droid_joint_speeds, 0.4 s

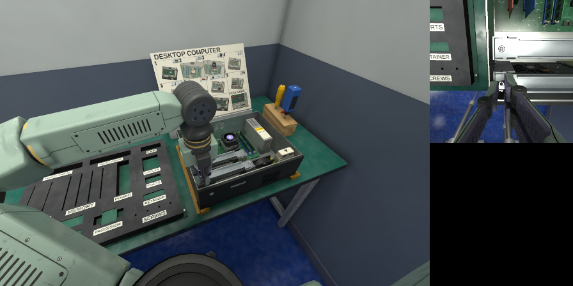R joints -55 108 70 135 63 91 -84, 516 -96 95, 0 0 -100, 1 -100 0, 8. Torso joints 613. Base. Camera 233 -30 512, 67 -26 -69, -36 -93 0

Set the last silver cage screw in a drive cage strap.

[0.00, 0.00, 0.01, 0.00, 0.01, -0.01, 0.00, 1.00, 0.000, 0.000, 0.000, 0.000]
